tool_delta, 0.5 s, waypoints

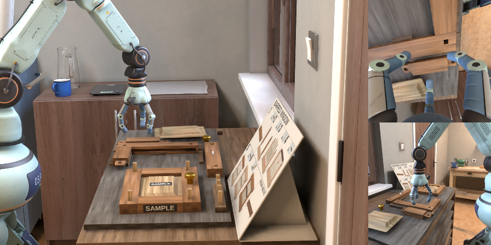R -172 570 2064, -1 100 0, -75 0 66, 83, tips 0 -51 147, 42 24 147, -42 24 147. Base. Camera 672, -1 26 97, 100 2 0

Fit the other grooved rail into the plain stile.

R472510517500499479503t500500500i502501500m498501500 B500500500
